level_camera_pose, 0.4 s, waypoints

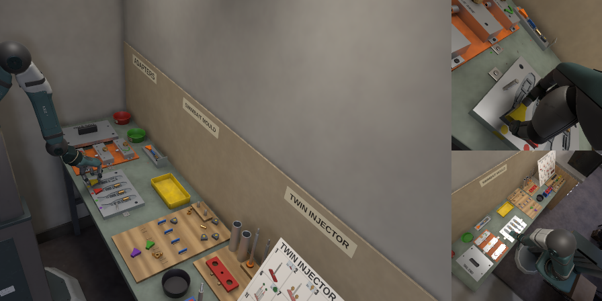R -439 1022 1176, 6 100 -6, 81 -1 59, 15, tips 15 26 124, 15 68 125, 7 45 63. Base. Camera 1069, 7 57 82, 99 -12 0
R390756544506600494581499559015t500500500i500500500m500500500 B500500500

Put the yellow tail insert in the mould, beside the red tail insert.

R390758544506600494581499559000t501507499i501494499
